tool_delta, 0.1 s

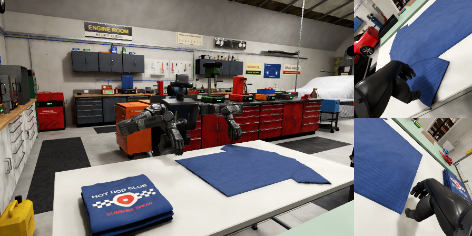R 11 421 1289, -1 100 0, 43 0 -90, 42, tips 15 19 124, 21 75 125, 4 75 125, -12 76 122, -27 78 109. L 423 420 1618, 0 100 0, -45 0 89, 42, tips 15 -19 125, 21 -75 125, 4 -75 126, -12 -76 122, -27 -78 109. Base. Camera 1287, 0 16 99, 100 -1 0

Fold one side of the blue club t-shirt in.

R514497507500501497499t500500500i500500500m500500500r500500500l500501500 L493503508500500500500t500500500i500500500r500500500l500499500 B500500500
